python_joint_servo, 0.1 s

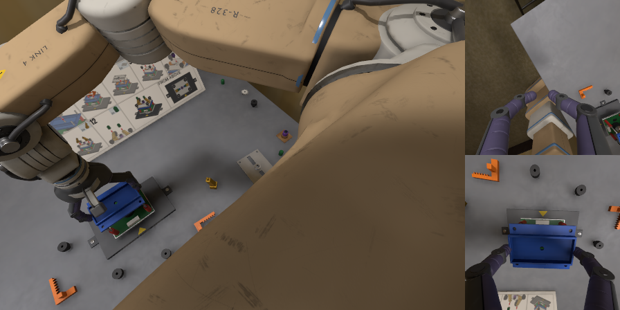R joints 94 -10 -109 73 -72 8 98, 379 -22 119, 0 0 -100, 25 97 0, 101, tips 0 -60 146, 0 58 147. L joints 127 65 -125 125 -81 11 -75, 302 400 216, 0 0 -100, 75 -66 0, 18, tips 0 18 146, 0 -17 146. Torso joints 515. Base. Head -54 60. Camera 60 -51 617, 29 -41 -87, -81 -59 0
right.servo_j([1.637, -0.168, -1.903, 1.269, -1.258, 0.145, 1.708])
right.gripper.move(0.101)
right.move_thumb(0.000, -0.060, 0.146)
right.move_index(0.000, 0.058, 0.147)
left.servo_j([2.217, 1.134, -2.177, 2.178, -1.405, 0.190, -1.307])
left.gripper.move(0.018)
left.move_thumb(0.000, 0.018, 0.146)
left.move_index(0.000, -0.017, 0.146)
torso.move(0.515)
base.move(0.000, 0.000, 0.000)
head.move(-0.943, 1.046)

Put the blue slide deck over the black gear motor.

right.servo_j([1.627, -0.170, -1.909, 1.263, -1.252, 0.139, 1.705])
right.gripper.move(0.087)
right.move_thumb(0.000, -0.030, 0.146)
right.move_index(0.000, 0.013, 0.143)
left.move_thumb(0.000, 0.017, 0.146)
head.move(-0.940, 1.045)
